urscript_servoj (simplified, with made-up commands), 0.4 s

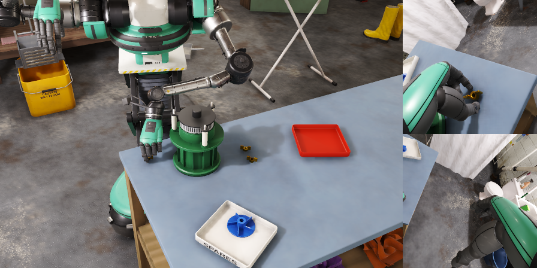R joints 127 82 -75 127 -85 98 -135, 362 -282 1239, 0 0 -100, 100 0 0, 96, tips 15 -12 123, 21 106 124, 4 106 125, -13 107 122, -28 104 102. L joints 63 24 -85 102 26 -72 69, 467 -42 835, 0 -1 -100, -97 26 0, 14, tips 15 -26 125, 15 -68 126, 7 -44 69, -10 -41 63, -21 -39 58. Torso joints 282. Base. Camera 1574 -8 1782, -78 11 -61, 13 99 1
right: servoj([2.2189, 1.4348, -1.3158, 2.2179, -1.4753, 1.7148, -2.3530])
right: rq_move(0)
right: set_thumb([0.015, -0.012, 0.123])
right: set_index([0.021, 0.106, 0.124])
right: set_middle([0.004, 0.106, 0.125])
right: set_ring([-0.013, 0.107, 0.122])
right: set_little([-0.028, 0.104, 0.102])
left: servoj([1.1067, 0.4250, -1.4912, 1.7854, 0.4534, -1.2482, 1.2032])
left: rq_move(217)
left: set_thumb([0.015, -0.026, 0.125])
left: set_index([0.015, -0.068, 0.126])
left: set_middle([0.007, -0.044, 0.069])
left: set_ring([-0.010, -0.041, 0.063])
left: set_little([-0.021, -0.039, 0.058])
set_torso([0.282])
set_base([0.000, 0.000, 0.0000])

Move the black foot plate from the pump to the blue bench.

left: servoj([1.1322, 0.4322, -1.4610, 1.8246, 0.4900, -1.2967, 1.1911])
left: rq_move(216)
left: set_middle([0.007, -0.044, 0.073])
left: set_ring([-0.010, -0.041, 0.066])
left: set_little([-0.021, -0.039, 0.059])
set_base([0.000, 0.000, 0.0001])
